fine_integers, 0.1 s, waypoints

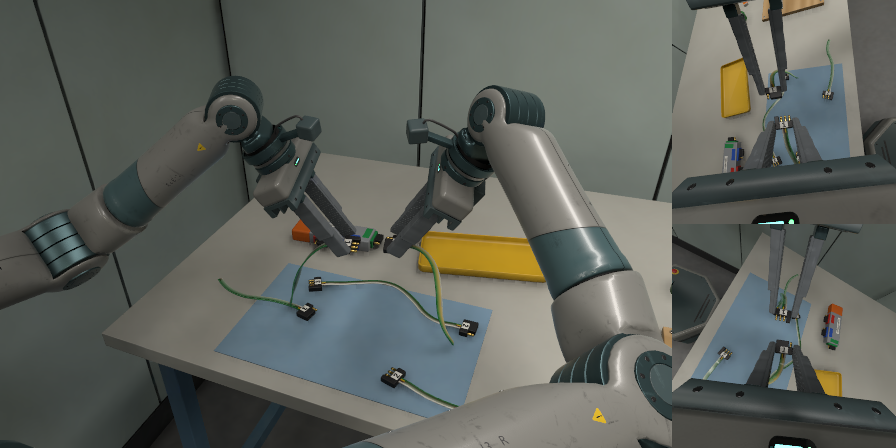R 683 -271 174, 14 52 -84, 97 11 23, 32. L 663 -188 172, 22 -47 -85, -97 -8 -21, 32. Camera -8 -432 639, 80 30 -52, 33 -94 -5
68272,-27133,17390,-17986,-21532,-7522,3187,66297,-18765,17215,20460,-19910,7554,3187

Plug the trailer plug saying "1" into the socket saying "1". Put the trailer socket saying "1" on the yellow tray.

68269,-25216,18747,-18270,-21352,-7982,16,67942,-19642,18782,20499,-20220,8088,0
